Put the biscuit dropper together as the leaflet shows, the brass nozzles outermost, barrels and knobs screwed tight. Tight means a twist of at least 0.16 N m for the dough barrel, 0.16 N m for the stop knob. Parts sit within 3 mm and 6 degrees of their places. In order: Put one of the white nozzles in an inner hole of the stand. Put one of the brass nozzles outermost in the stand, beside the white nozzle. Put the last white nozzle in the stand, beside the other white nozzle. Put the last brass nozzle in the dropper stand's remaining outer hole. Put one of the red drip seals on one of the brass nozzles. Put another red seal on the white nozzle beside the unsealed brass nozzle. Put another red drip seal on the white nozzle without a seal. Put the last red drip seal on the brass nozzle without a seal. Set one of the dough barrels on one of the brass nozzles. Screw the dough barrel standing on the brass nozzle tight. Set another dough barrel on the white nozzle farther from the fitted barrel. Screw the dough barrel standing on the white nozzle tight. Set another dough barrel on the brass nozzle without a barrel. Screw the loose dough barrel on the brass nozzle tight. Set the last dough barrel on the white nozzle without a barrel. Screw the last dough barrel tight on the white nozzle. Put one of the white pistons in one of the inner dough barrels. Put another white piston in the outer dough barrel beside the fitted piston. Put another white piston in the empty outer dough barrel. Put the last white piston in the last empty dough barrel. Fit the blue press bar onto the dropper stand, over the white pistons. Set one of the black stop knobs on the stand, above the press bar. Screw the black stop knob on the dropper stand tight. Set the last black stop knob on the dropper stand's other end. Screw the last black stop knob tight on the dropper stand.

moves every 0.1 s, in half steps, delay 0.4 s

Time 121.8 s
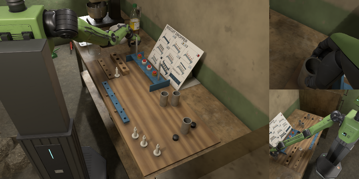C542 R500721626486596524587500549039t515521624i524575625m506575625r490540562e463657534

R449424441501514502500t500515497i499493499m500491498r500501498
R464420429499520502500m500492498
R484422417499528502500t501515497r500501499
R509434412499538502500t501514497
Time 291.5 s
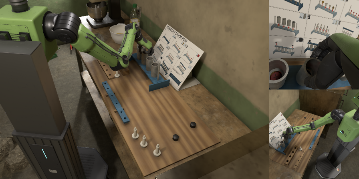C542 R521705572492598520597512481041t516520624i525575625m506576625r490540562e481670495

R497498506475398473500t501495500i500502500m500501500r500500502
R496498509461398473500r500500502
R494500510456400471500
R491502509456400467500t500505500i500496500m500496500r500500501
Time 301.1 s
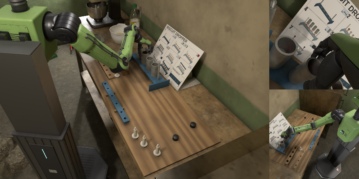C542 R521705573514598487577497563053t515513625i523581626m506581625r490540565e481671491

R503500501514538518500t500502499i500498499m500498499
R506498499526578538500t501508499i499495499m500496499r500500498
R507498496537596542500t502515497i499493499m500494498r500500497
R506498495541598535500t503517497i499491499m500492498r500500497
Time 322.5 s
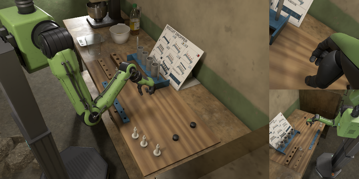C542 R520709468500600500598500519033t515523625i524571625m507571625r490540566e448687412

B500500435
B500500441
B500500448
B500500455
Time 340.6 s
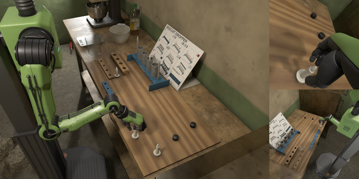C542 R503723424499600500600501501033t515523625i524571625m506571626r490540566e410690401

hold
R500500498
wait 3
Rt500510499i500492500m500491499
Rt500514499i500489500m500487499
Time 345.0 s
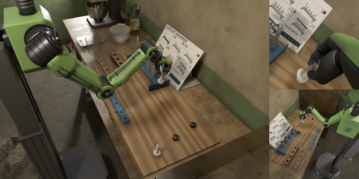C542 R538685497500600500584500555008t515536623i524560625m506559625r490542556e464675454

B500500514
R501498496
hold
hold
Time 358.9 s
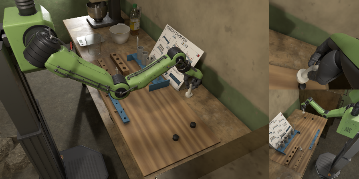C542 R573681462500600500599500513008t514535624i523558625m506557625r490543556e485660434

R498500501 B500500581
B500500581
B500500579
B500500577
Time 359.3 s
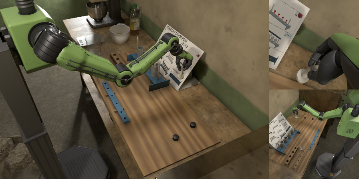C542 R566681506500600500593500536008t514535624i523558625m506557625r490543556e487660461

B500500573
B500500568
B500500561
B500500554
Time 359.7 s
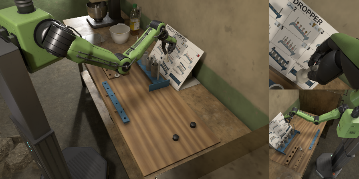C542 R550681543500600500584500555008t514535624i523558625m506557625r490543556e484660479

R501498498 B500500545
B500500536
B500500526
R500500497 B500500516
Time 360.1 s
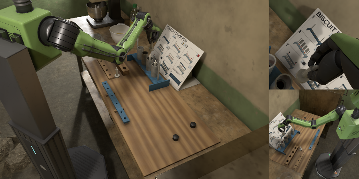C542 R526681577500600500569500572008t514535624i523558625m506557625r490543556e475660502

R502500496
hold
hold
hold
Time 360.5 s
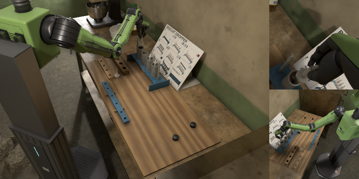C542 R514681590500600500562500578008t514535624i523558625m506557625r490543556e471660508

R499500501
Rt500511496i499494498
hold
hold
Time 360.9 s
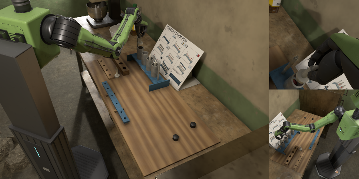C542 R513681590500600500561500579008t514535624i523558625m506557625r490543556e471660509

R503510497501504501500
R506520495504506502500
R506524495
R503518497500502500500
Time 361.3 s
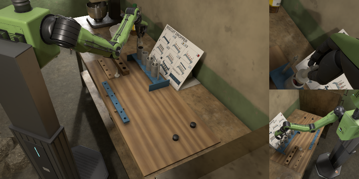C542 R513681591500600500561500579008t514535624i523558625m506557625r490543556e471660509

hold
R500502500500500500500
hold
hold
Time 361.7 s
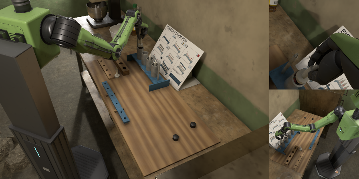C542 R514685590500600501564499577008t514535624i523558625m506557625r490543556e471662507

R499502501501500499500
R499506501
R499510501501500499500
R500512500
R499512499
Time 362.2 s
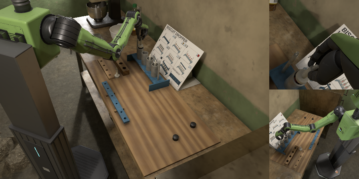C542 R514686590499600501564499577008t514535624i523558625m506557625r490543556e470662507

R500512500500500500500
R499518501
R499526501
R500530500
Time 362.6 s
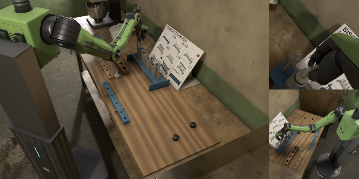C542 R514688590500600502564498577008t514535624i523558625m506557625r490543556e470663506

R499532499
R499532499500498500500
R500528500
R500520500
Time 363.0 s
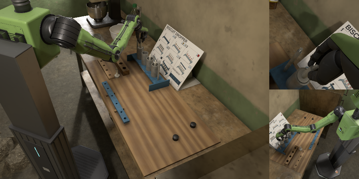C542 R514693590500600502563498577008t514535624i523558625m506557625r490543556e469664505

R500512500
R500504500
hold
hold
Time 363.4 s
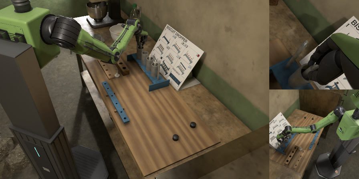C542 R514699590500600502563498578008t514535624i523558625m506557625r490543556e469665504

Rt500506499i500497499m500497499
Rt501500500i500499500m500499500
Rt500499500i500502500m500502500
Rt500498500i499503500m500503500
Rt500497500i500504500m500504500
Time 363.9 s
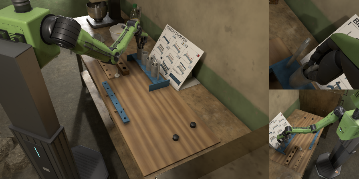C542 R514700590500600502563498578008t514535624i523558625m506557625r490543556e469666504

Rt500494500i500508500m500508500r500499502
Rt501495500r500499505
Ri500504500r500499505
Rr500499505
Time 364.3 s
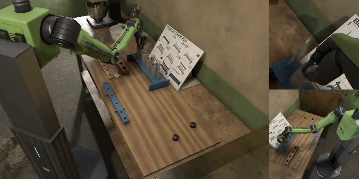C542 R514700590500600502563498578012t514532624i523560625m506559625r490543556e469666504

Rr500499505
R500488500t500495500i500504500m500504500r500499504
R499464501r500499503
R489450491
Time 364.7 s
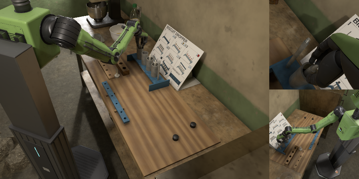C542 R514700590500600502563498578025t514527624i523567625m506567625r490542560e469666504

R473452473
R450474454500496500500
R427506434497492500500
R414534421497488500500
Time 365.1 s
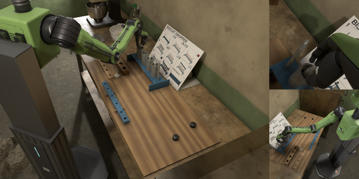C542 R514697590500600502563498578032t515523624i523570625m506570625r490541565e469665504

R410544419497486500500
R414546424497484500500
R420546430497484500500
R428546436499486501500
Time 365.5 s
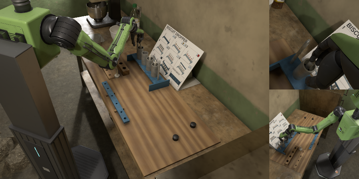C542 R502692579500600502560498580034t514522624i524571625m506571625r490540566e462677493

R436540445499488501500
R446534452499488501500
R455528460499490501500
R467520473499492501500
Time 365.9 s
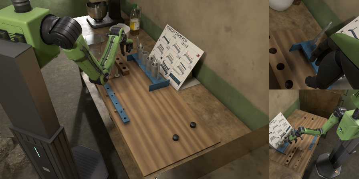C542 R485702562501600501550499586034t515522624i524571625m506571625r490540566e450687476

R484510488
hold
hold
hold
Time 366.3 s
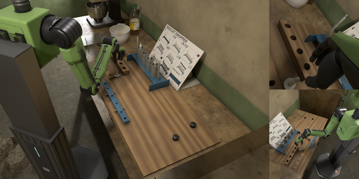C542 R475708553501600501544499590034t515522624i524571625m506571625r490540566e443690468

hold
hold
R499500501
hold
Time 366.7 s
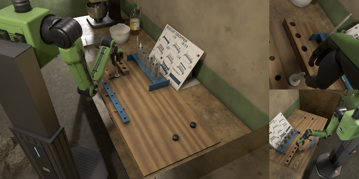C542 R473709552500600500542500591034t515522624i524571625m506571625r490540566e441690466

hold
R500500500
hold
R500512500
R499530501
R499546501
R500552500500498500500
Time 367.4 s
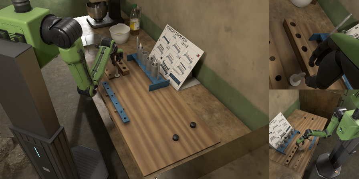C542 R473709552500600500542500591034t515522624i524571625m506571625r490540566e441690466

R500550500
R500542500
R500530500
hold
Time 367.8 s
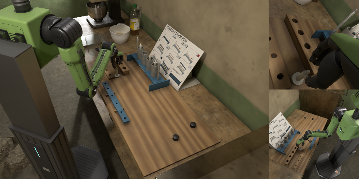C542 R473718552500600500542500591034t515522624i524571625m506571625r490540566e440691464

hold
hold
hold
Rt500504500i500496500m500496500
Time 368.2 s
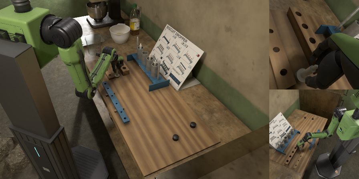C542 R473725552500600500542500591034t515522624i524571625m506571625r490540566e439691462

Rt500511500i500488500m500489500
Rt500511500i500488500m500489500
Rt500511500i500494500m500490500
Rt500503500i500495499m500495500
Rt501499500i500498500m501500500
Rt501504498i499495498m500499498r500500499
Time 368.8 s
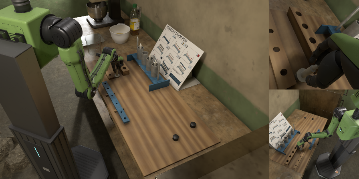C542 R473724552500600500542500591020t515529624i524563626m506564625r490540566e439691462

Rt501511496i499494498m500497497r500500497
R500496500m499496498
R500476500t501507498i499496499m500497500r500500497
R504452502500502500500i499495498m500497499r500500497
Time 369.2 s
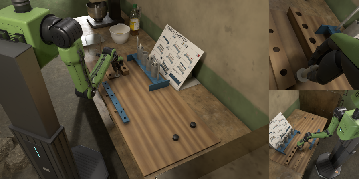C542 R473724552500600500542500591011t515532624i524559626m506559625r490540566e439691462

R519430509500508500500t502507498
R536416516499512501500m500496498r500500497
R557408524499518501500
R572408532500524500500t501509498i499494499m500497499r500501497
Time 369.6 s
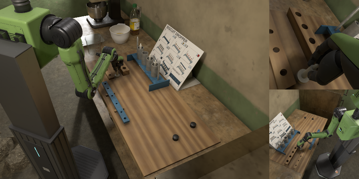C542 R473722552500600500542500591008t514535623i524558625m506558624r490540563e439691463

R585414536500526500500
R590422537499528499500
R593432537499526499500r500501499
R593446537500524500500
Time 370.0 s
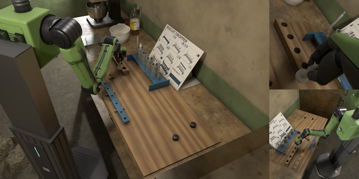C542 R482703556500600500552500586008t515534624i524558625m506557624r490540559e452687475

R586462535500520500500m500496498r499501499
R579476531501516499500t502511496i498493497m500495498
R570490526501512499500t502512496r500501499
R557504521501508499500m499495498
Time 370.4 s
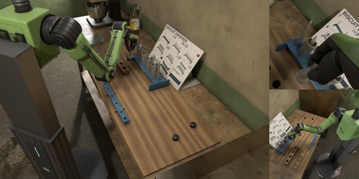C542 R501687564500600500567500574008t515535624i524558626m506558625r490542557e467676489

R536514513501504499500
R520520507501502499500
R507514502
R501506499
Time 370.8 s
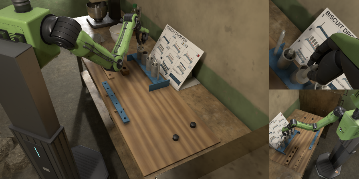C542 R517683571500600500576501566008t515535624i524558625m507558625r490543556e475668495

hold
hold
R499502499504502499500
R499504499507504499500
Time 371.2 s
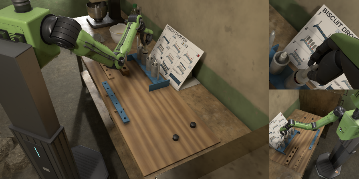C542 R521686573500600500577500564008t515535624i524558625m506557624r490543556e476668495

R499508499
R500510500503502500500
R500512500
R500514500500500500500
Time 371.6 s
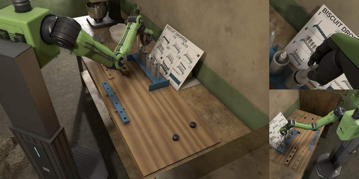C542 R521687572501600502577498564008t515535624i524558625m506557624r490543556e475669493

R500520500
R500526500500498500500
R499530501
R497532500500498500500
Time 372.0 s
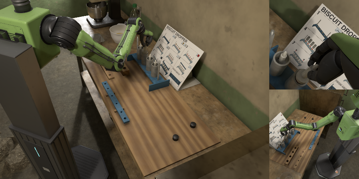C542 R521689572501600504578497563008t515535624i524558625m506557624r490543556e475670492

R499532499
R500526500
R500518500
R500512500
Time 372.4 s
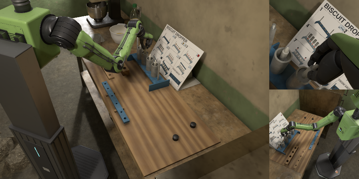C542 R521694572501600504577497563008t515535624i524558625m506557624r490543556e474671491

R500506500
hold
hold
R499500499500498500500t501509497i499494498m500497499
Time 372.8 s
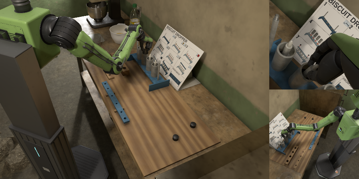C542 R521700572500600504577497564008t515535624i524558625m506557624r490543556e473673490

Rt500503499i500498499m500499499
R500500500500500500500t500499500i500501500m500501500
Rt500498500i500502500m500502500
Rt500497500i500503500m500503500
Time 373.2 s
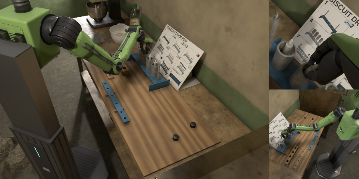C542 R521701572500600504577497564008t515535624i524558625m506557624r490543556e473673490

Rt500496500i500504500m500504500
Rt501494500i500507500m500507500r500498504
Rr500497506
Rm500504501r500497507
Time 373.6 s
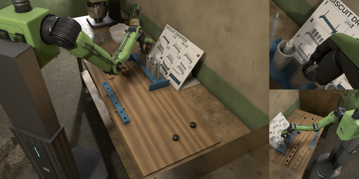C542 R521701572501600504577497564013t514532624i524560625m506560625r490543556e473673490

Rr500499506
R499496501t500496501i499504500m500505501r500500504
R499474501t500487501i499513500m500513500
R494452497500502500500r500500501
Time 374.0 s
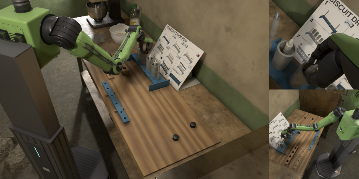C542 R521701572501600504577497564025t515527624i524567625m506566625r490540561e473673490

R474448480501504501500i500508500r500500501
R447462462504504502500
R424490437507504505500
R413516420508506506500
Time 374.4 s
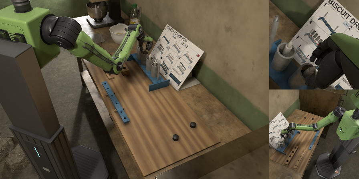C542 R521697572501600504577497564042t515519625i523575626m506576626r490540565e473672490

R409536409511508509500
R412544407512508510500
R415550407512506510500
R416552408512504510500
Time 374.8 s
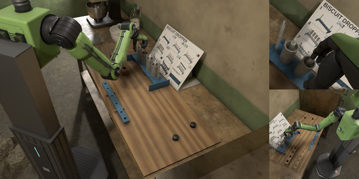C542 R509691562499600508579496561051t515514625i523580626m506580625r490540566e470677484

R416556408514502512500
R423556413515498511500
R446548432524492503500
R467540455534484496500
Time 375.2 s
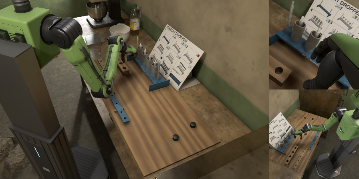C542 R491701543493598518582495557051t515514625i523580626m506580625r490540566e460687459

R467532457538480498500
R458526451534480502500
R450528443511490506500
R446534438488500511500
